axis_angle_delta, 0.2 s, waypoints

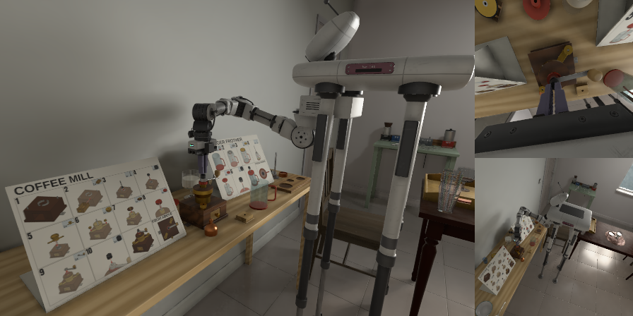R 483 405 201, -1 0 -100, 0 -100 0, 6. Base. Camera -182 1087 490, 57 -78 -24, -80 -60 3

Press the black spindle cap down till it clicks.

position: 0.0 0.0 -0.2; rotation: -0.94 0.18 0.29 0.3; gripper: 0.0
base: 0.0 -0.1 0.0
